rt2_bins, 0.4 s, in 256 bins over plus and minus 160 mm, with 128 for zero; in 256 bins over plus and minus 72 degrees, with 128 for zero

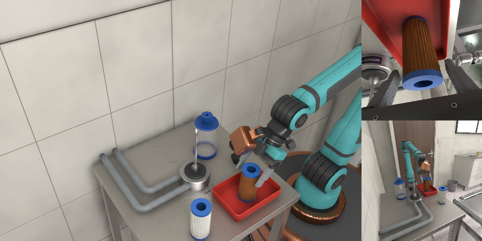R 514 -2 112, 55 0 -83, 1 100 0, 77. Camera 1077 467 928, -42 -63 -65, -83 56 0

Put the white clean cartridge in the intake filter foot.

0 124 128 135 128 128 128 52
